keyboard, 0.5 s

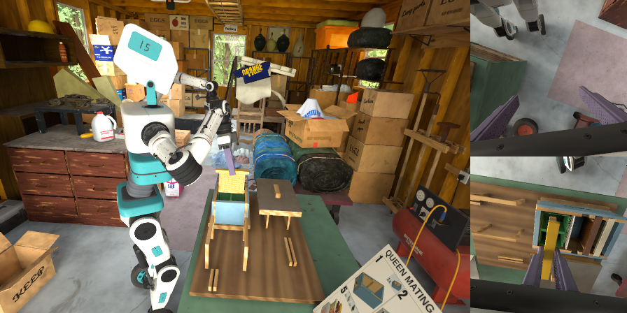R 11 429 910, 24 97 -2, 4 2 100, 19. L -129 422 1495, 0 100 0, -44 0 90, 128. Base. Camera 689, 2 37 93, 100 -5 0

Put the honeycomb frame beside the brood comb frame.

R> d3 f7 w84 x10
